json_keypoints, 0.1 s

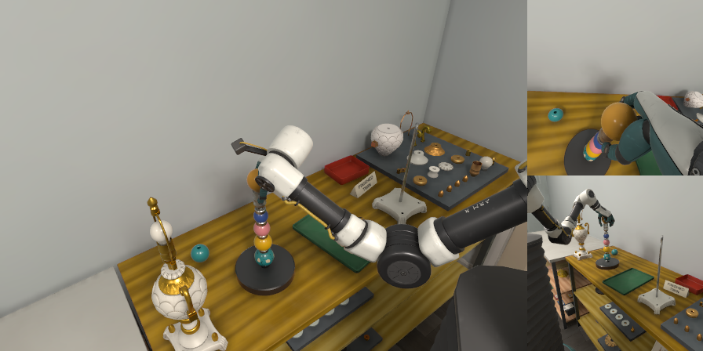R 581 -275 306, 25 12 -96, 40 -92 -1, 45, tips 15 16 124, 23 76 125, 6 77 126, -10 41 65, -21 39 59. Base. Camera 302 373 855, 31 -75 -58, -94 -34 -6
{"arm": {"points": [551.5, -289.2, 421.3, 568.0, -245.3, 306.1, 594.2, -305.3, 305.6], "thumb": [14.7, 16.2, 124.2], "index": [23.2, 76.5, 125.2], "middle": [6.4, 76.8, 125.5], "ring": [-9.7, 40.6, 65.1], "little": [-21.2, 39.4, 59.3]}, "base": [0.0, 0.0, 0.000]}

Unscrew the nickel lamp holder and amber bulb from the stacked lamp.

{"arm": {"points": [549.9, -273.9, 421.4, 581.8, -241.1, 305.8, 581.6, -306.5, 305.7], "thumb": [14.6, 16.3, 124.2], "index": [23.2, 76.9, 125.4], "middle": [6.5, 77.0, 125.6], "little": [-21.0, 39.4, 59.3]}, "base": [0.2, 0.0, 0.000]}
